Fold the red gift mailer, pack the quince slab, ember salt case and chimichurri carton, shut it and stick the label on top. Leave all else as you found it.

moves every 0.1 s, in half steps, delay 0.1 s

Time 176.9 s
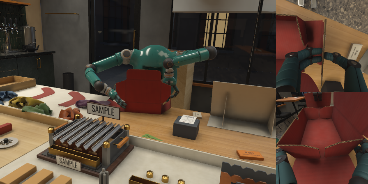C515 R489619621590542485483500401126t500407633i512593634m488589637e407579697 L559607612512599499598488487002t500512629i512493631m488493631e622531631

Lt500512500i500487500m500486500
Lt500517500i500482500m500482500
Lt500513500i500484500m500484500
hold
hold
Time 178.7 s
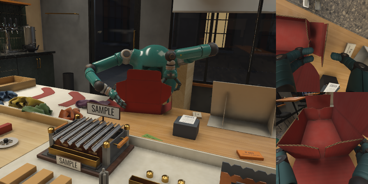C515 R489619621590542485483500401126t500407633i512593634m488589637e407579697 L560594612506600502600495497040t500529630i512473631m488473631e625525634

L545482495513454536500
L541482496512454534500
L541482496512454534500
L543482496512454534500
L541484496511458532500
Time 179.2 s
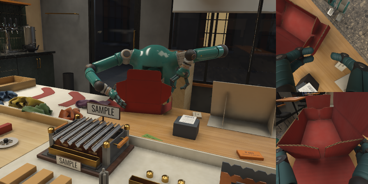C515 R489619621590542485483500401126t500407633i512593634m488589637e407579697 L571589610471595507589524540040t500529630i512473631m488473631e647528647

L525490498507474521500
L508498497503490508500
hold
hold
hold
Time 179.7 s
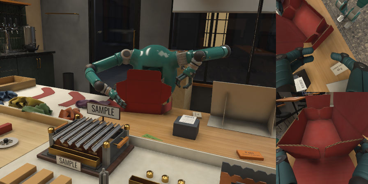C515 R489619621590542485483500401126t500407633i512593634m488589637e407579697 L575588609458591505577532555040t500529630i512473631m488473631e655529656

L501500502
Lt500506510i500508504m500508504
Lt500510510
Lt500518508i500508504m500508504
Lt500526503i500510501m500510501
Lt500526502i500511500m500511500
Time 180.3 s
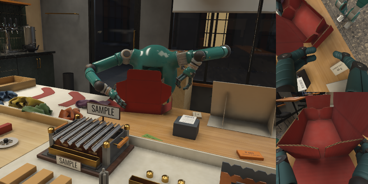C515 R489619621590542485483500401126t500407633i512593634m488589637e407579697 L575588610458591505577532555043t500540639i512479635m488479635e655529656

Lt500522500i500512498m500512498
Lt500519499i500512497m500512497
Lt500518497i500512496m500513496
Lt500517497i500512496m500512496
Lt500516495i500512495m500512495
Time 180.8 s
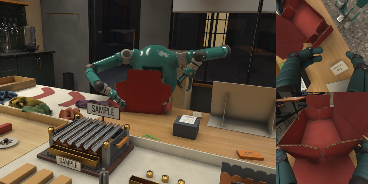C515 R489619621590542485483500401126t500407633i512593634m488589637e407579697 L575588610458591505577532555062t500575640i512496633m488496633e655529656

Lt500514494i500512495m500512495
Lt500510494i500511494m500511494
Li500508496
Lt500503498
hold
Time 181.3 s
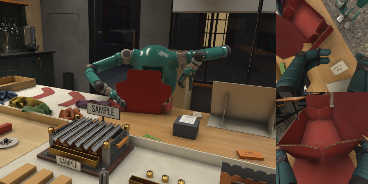C515 R489619621590542485483500401126t500407633i512593634m488589637e407579697 L575588610458591505577532555065t500595633i512512626m488512626e655529656

L498500501
hold
hold
hold
L510520499512482504500
L518540498525464510500
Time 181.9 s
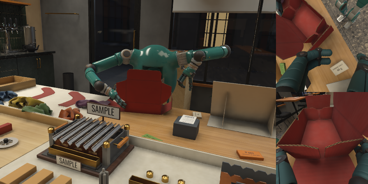C515 R489619621590542485483500401126t500407633i512593634m488589637e407579697 L575588610458591505577532555065t500596632i512514625m488514625e655529656

L524548496527456512500e514510514
L522546496527454512500e514508516
L518550498527456510500e510508511
L512560498528458507500
L501570497529462505500
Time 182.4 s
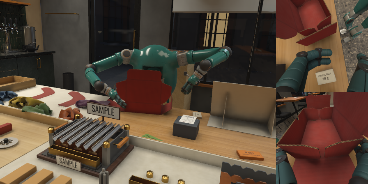C515 R489619621590542485483500401126t500407633i512593634m488589637e407579697 L580600609447584509547521586065t500596632i512514625m488514625e658532659

L493584498530466502500
L487590498530466500500
L487582498529468498500
L492552501518482498500
hold
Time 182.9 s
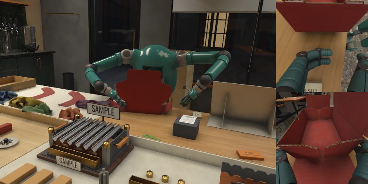C515 R489619621589542485483500401126t500407633i512593634m488589637e407579697 L578622609442581513516495599065t500596632i512514625m488514625e655540652

hold
hold
hold
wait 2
L499498498
hold
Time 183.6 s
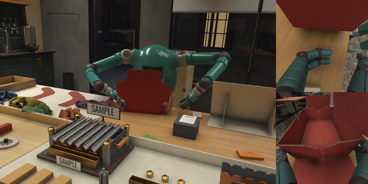C515 R489619621590542485483500401126t500407633i512593634m488589637e407579697 L578624609442580514514493599065t500596632i512514625m488514625e654541651

hold
hold
L477486506486514503500
L453474512474530505500
L445470513470538506500e486486486
L451476511470538506500e485490486
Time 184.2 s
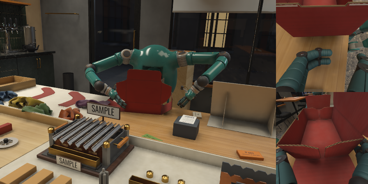C515 R489619621590542485483500401126t500407633i512593634m488589637e407579697 L573621610442581512524502597065t500596632i512514625m488514625e654540651

L458480506470538506500
L463482504470538504500
L467480503471540502500
L469480502471540502500
L467480503471538502500
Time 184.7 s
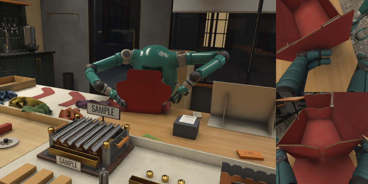C515 R489619621590542485483500401126t500407633i512594634m488589637e407579697 L561615611443582511556529577065t500596632i512514625m488514625e650539647

L463480504472538499500
L461484503473540495500i500499500
L456486503473540495500e465490472
L455486503473540495500i500499500e463488473
L459488504475536496500e466492476
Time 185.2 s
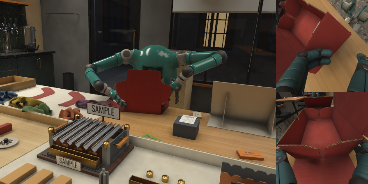C515 R489619621590542485483500401126t500407633i512594634m488589637e407579697 L551610612449585509580544541065t500596632i512514624m488514625e644538642

L475494502484522497500i500499501
hold
Li500499502
L500500500
L496502501498502501500
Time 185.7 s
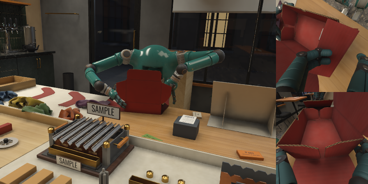C515 R489619621590542485483500401126t500407633i512594634m488589637e407579697 L546608613452588507587545521065t500596632i512514625m488514625e639537638

L482506502492514503500i500500501
L467510503485524505500i500501500
L463512502481530507500i500501499
L463512504482530504500i500501498
L463514504487522494500
